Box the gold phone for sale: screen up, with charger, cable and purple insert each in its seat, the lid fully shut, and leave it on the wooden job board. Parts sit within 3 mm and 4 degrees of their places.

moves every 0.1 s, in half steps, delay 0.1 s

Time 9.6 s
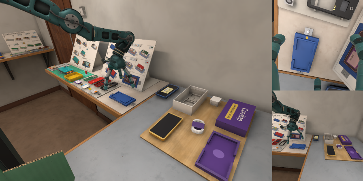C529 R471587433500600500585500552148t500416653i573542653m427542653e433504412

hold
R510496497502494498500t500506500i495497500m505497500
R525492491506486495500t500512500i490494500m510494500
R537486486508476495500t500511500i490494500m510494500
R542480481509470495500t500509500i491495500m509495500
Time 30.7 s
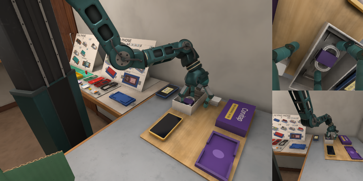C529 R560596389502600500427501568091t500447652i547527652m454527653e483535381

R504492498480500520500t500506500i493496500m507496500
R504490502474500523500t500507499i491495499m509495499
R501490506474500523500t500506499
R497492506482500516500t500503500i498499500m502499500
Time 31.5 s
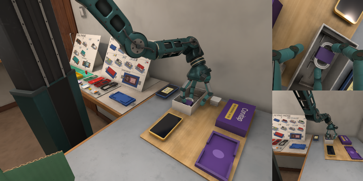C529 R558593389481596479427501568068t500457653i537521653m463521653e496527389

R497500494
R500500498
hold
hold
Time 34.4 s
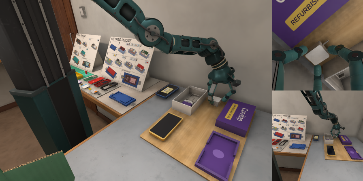C529 R587596393500600500407500537051t500466653i529517653m471517653e510516385

Rt500504500i497498500m503498500
R500502500t500506500i495497500m505497500
Rt500506500
Rt500506500i494497500m505497500
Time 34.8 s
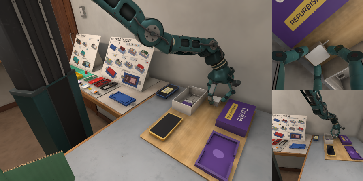C529 R587596393500600500407500537046t500469653i528516653m473515653e510516385

Rt500503498i495497498m504498498
Rt500506497i491495496m508495496
Rt500507497i490494496m509495496
hold
hold
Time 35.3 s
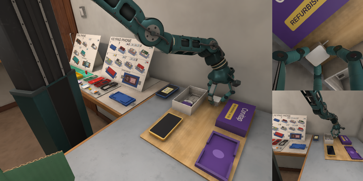C529 R587596393500600500407500537042t500471652i526515653m475515652e510516385

R500488500
R498474500
R489454505504500496500
R477436511505500493500
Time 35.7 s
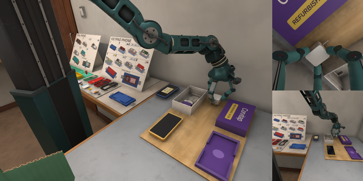C529 R587592393500600500407500537042t500471652i526515653m475515652e509518385

R456434519509500491500
R437438527515500488500
R427460530517500488500
R429484530517500488500
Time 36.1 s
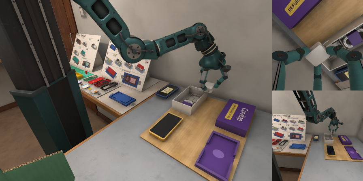C529 R576578398509599509407505537042t500471652i526515653m475515652e494529383

R443508527513502489500
R460520519509502493500
R479518510506500497500
hold
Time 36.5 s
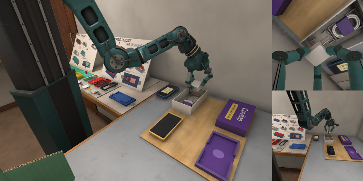C529 R565580403516597517408509539042t500471652i526515653m475515652e478537380

R500502502
hold
hold
R500502498500502502500
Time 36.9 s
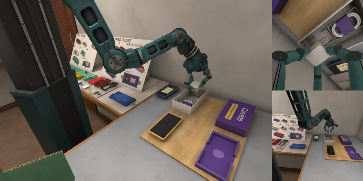C529 R565581404516597518408509539042t500471652i526515653m475515652e477537380

R500506496498506504500
R502510498498506504500
R502514500
R500526500
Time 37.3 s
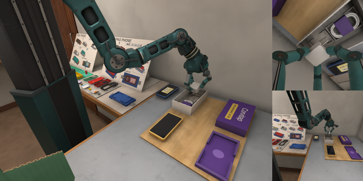C529 R565582403514598517409506541042t500471652i526515653m475515652e478537380

R498540498
R498540500
R500532500
R500522500
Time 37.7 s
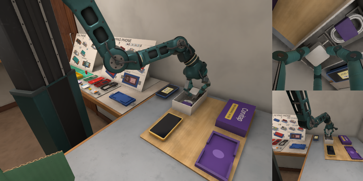C529 R565590403514598516409506541042t500471652i526515653m475515652e478537380

R500512500i492495497m507495497
R500506500t500503499i496498499m503498499
Rt500499500i501500500m499500500
hold
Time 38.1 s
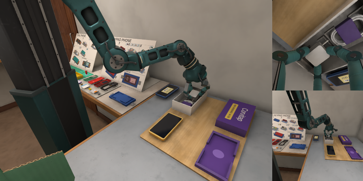C529 R565593403514598516409506541043t500471652i526515653m474515652e478537380

Rt500498500i502501500m499501500
Rt500498500i502501500m498501500
Rt500498500
hold
Rt500499500
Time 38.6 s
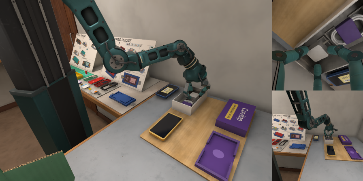C529 R565593403515598517409507541049t500467653i529517653m472516652e478537380

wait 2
R504500502500484500500t500504500i496498500m503498500
R506498503500470500500t500503499i496497498m504498499
R509498505500472498500t500507498i491495497m508495497
R511500505500482498500t500501500i499499500m501500500
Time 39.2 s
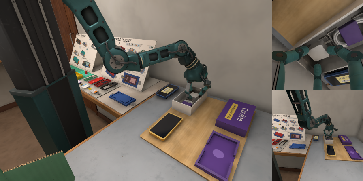C529 R565593404512598518405506531045t500470652i527515653m474515652e478537380

R506500503500492500500t500503499i496498499m503498499
Rt500499501i502501501m498501501
Rt500501500i498499500m501499500
Rt500503499i495497498m505497498
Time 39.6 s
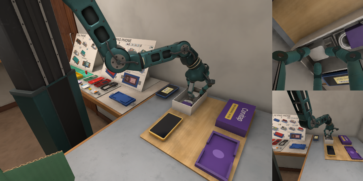C529 R567593405511598519403507523038t500472652i524514652m477513651e480536379

R500498500m505497499
R500480500t500499501i502501501m498501501
R500462498t500494501i507504502m492504502
R498460482498502500500t500488501i512507502m488507502
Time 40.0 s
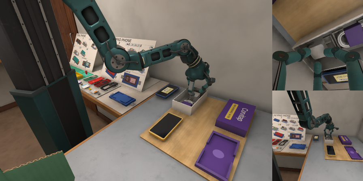C529 R567590405512598519403507523034t500474652i522513651m479512651e480536379

R496470460496508502500t500485501i514508501m486508501
R493484434496514504500t500483500i515509500m484509500
R490496415494516505500t500483500i516509500m483510500
R489500405492518505500t500482500i516509500m483510500
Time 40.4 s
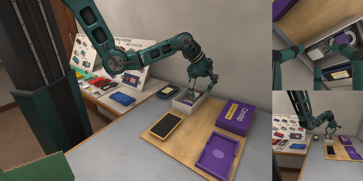C529 R565584394511598516405506530071t500455652i538522653m463522652e479537377

R489500403493520507500t500482500i516509500m484509500
R489500403493520507500t500482500i516509500m484509500
R491500404492518505500
R491500404493518507500t500494500
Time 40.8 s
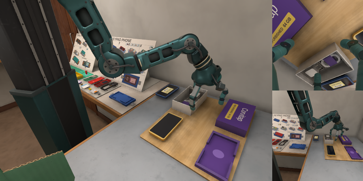C529 R563584372509599509410504543116t500433653i557533653m443533653e477538373

R489500405493520507500
R489500405495520507500
R489504405495518507500
R492516406493518507500
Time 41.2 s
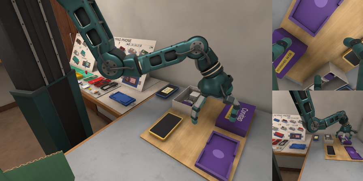C529 R561584351504600505417501556124t500430653i561535653m439535653e478537368

R492532410493518507500
R492542430494514505500
R495542454496508502500
R498524478498504500500
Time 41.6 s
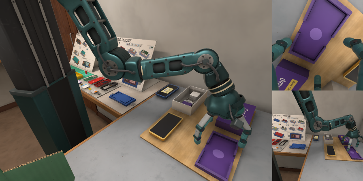C529 R559592333500600501424500565124t500430653i561535653m439535653e481536363

R499508494
hold
hold
R498502502
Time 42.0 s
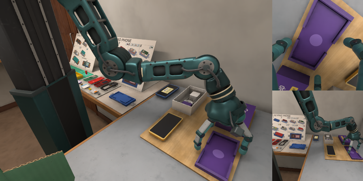C529 R558594331500600500425500566124t500430653i561535653m439535653e482535362

R498504502498500502500
R498506502
R500510502500500500500
R500516502
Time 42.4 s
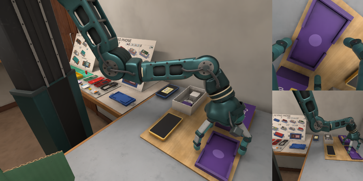C529 R558595332500600500425500566124t500430653i561535653m439535653e482535362

R500520500
R500518500
R500512500
hold
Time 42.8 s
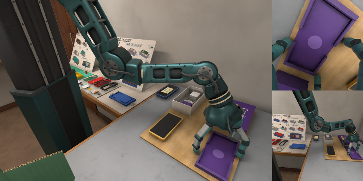C529 R558599332500600500425500566124t500430653i561535653m439535653e482535362

hold
Rt500504500i499499500m502499500
Rt500507500i494496500m507496500
Rt500509500i491495500m510494500
Rt500501500i499500500m501500500
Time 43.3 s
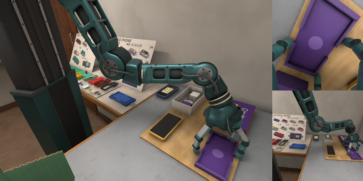C529 R558599332500600500425500566119t500433653i559534653m441534653e482535362

Rt500503501i498499501m502499501
Rt500507501i494496501m506496501
Rt500509501i491494501m509494501
Rt500511500i489493500m511494500
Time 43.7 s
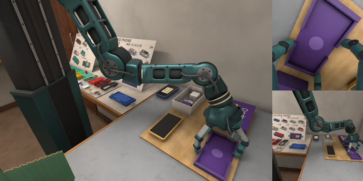C529 R558599332500600500425500566112t500434653i555532653m446531653e482535362

Rt500513500i490494500
Ri492494500
Rt500512500i494495500m506495500
R500498498i494495500m506495500
R500488498i495494500m506494500
R500474504i495494500m506494500
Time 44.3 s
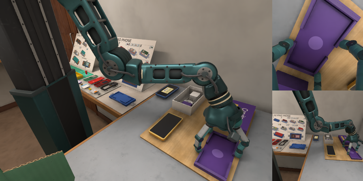C529 R558599332500600500425500566108t500434652i552530653m448530653e482535362

R500450520i495494500m505494500
R500434540i495493500m505493500
R501446566i496493500m505493500
R502470588i496493500m505493500
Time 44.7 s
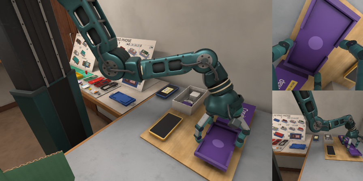C529 R558589336500600500425500566108t500434652i552530653m448530653e481536364

R503488598500502502500i496492500m505492500
R503498598i496492500m504492500
R501500597502502500500i496492500m504492500
R501500597502502500500i497492500m504492500
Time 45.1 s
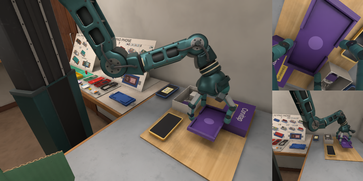C529 R559585357500600499425500567108t500434652i552530653m448530653e480537370

R501500599i497492500m503492500
R501500599i497492500m503492500
R503500594500502500500i497492500m503492500
R502500590i497492500m503492500
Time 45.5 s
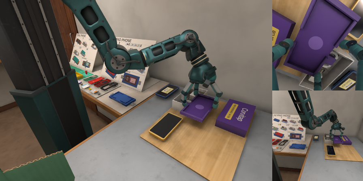C529 R559585378500600500426500567108t500434652i552530653m448530653e482536377

R502500570i497492500m503492500
R501500546i497492500m503492500
R500500520i497492500m503492500
Ri497492500m503492500
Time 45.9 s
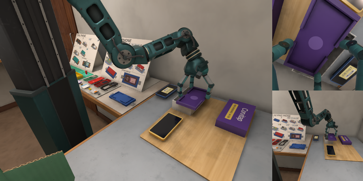C529 R559585394500600499427501568108t500434652i552530653m448530653e485534384

Ri497492500m503492500
R500500500i497492500m503492500
R499500506i497492500m503492500
R499498528i497492500m503492500
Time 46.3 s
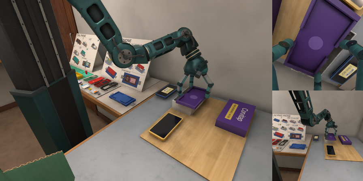C529 R559585395500600500427500568108t500434652i552530653m448530653e485534384

R501498548502502502500i497492500m503492500
R501498542i497492500m503492500
R501500524i497492500m503492500
R499508510i497492500m503492500
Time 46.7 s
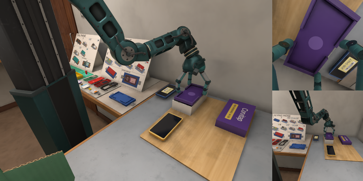C529 R559585402499600500427499569108t500434652i552530653m448530653e487532387

R498516502i497492500m503492500
R500514498i497492500m503492500
R500510498t500509501i498495500m503495500
R500506500t500503500i499498500m501498500
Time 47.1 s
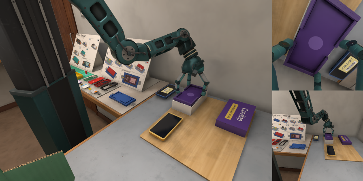C529 R559587404499600501427499569108t500434652i552530653m448530653e487532388

Rt500499500i501500500m499500500
Rt500499500i501501500m499501500
Rt500499500i502501500m498501500
Rt500498500i503502500m497501500
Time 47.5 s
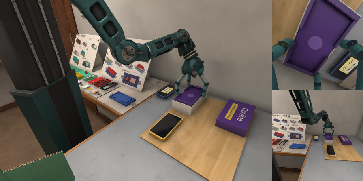C529 R559588404499600501427499569111t500431652i553531653m447531653e487532388

Rt500497500i505503500m495503500
Rt500499500m495503500
Rt500501500
Rt500502500
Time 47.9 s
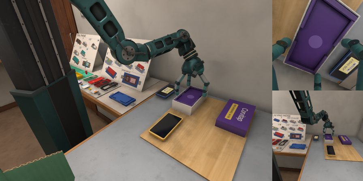C529 R559588404499600501427499569119t500429652i557533653m443533653e487532388

hold
Rt500501500
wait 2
R500488500
R498478496t500503500i499500499m501499499
R486484483t500506500i497498499m503498499
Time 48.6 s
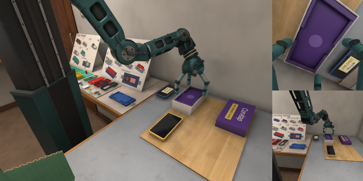C529 R559586404499600501427499569119t500431652i558534653m441534653e487532388

R470496467
R450500445i496498500m504498500
R433500427t500502500
R424500418
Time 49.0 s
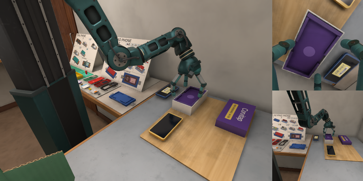C529 R551585394499600501427499569110t500437652i555531652m445532652e480536383

R424500418t500501501i495497501m506497501
R426500418i499500500m501499500
R427502420498498500500t500501500i497498500m503498500
R429512421i502501500m498501500
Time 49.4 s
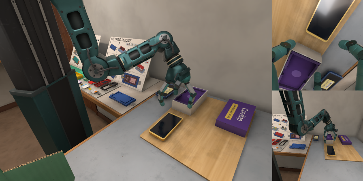C529 R534585376500600501427499569104t500438653i552530653m449530653e461541374

R433522427
R447532444i502501500
R464538462
R482526482
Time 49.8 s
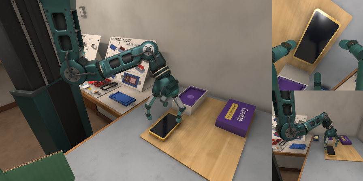C529 R521590362500600501427499568106t500439652i553531653m447530653e444542371

hold
R502500500
hold
hold
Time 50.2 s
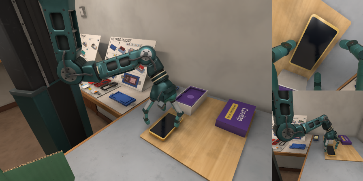C529 R520593361500600500427499568106t500439652i553531653m447531653e441541371

R502504498
R502508498
R502508498
R502510500
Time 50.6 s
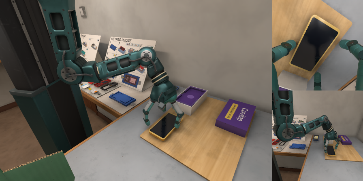C529 R520594360500600500427500568106t500439652i553531653m447531653e442541371

R500518500
R500522500
R498518500
R500510500
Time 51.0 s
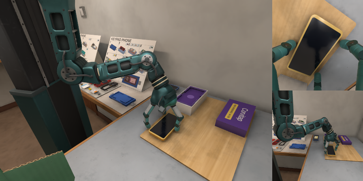C529 R520598360499600500427499568106t500439652i553531653m447531653e442541371

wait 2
R500500500t500503500i498499500m502499500
Rt500509500i493496500m507496500
Rt500511500i490494500m510494500
Rt500501500i498499500m501499500
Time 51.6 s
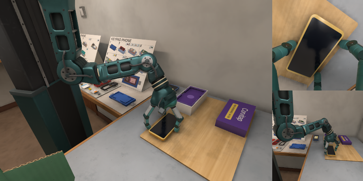C529 R520598360500600500427500568101t500442652i551530653m449529653e441541371

Rt500503500i496498500m504498500
Rt500507500i492495500m508495500
Rt500508500
Rt500512499i489493499m511493499
Rt500514499
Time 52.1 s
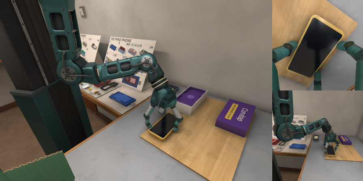C529 R520598360500600500427500568092t500443653i546527653m454527653e441541371

Ri492494499m508494499
Rt500513499i493494499m507494499
R500498500i493494499m507494499
R500488500i493494499m507494499
R502474502i493493499m507493499
R513450513i494493499m506493499
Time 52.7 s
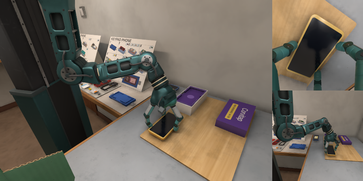C529 R520597360499600500427499568090t500443653i545526653m455526653e441541371

R527432529i494493499m506493499
R548448551i494493499m506493499
R562476566i494492499m506492499
R569492573i495492499m505492499
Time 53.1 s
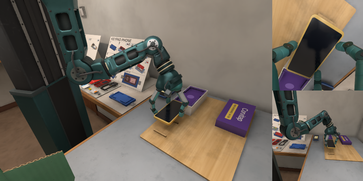C529 R528586368500600500427500568090t500443652i544526652m456526653e449542371

R569498575500502500500i495492499m505492499
R567500573i495492499m505492499
R564498571i496492499m505492499
R564498571i496492499m504492499
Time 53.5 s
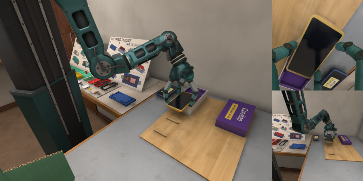C529 R543586385499600499427500569090t500443652i544526652m456526652e466540376

R560498566i496492499m504492499
R548498551i496492499m504491499
R532498535i496491499m504491499
R514498517i497491499m504491499
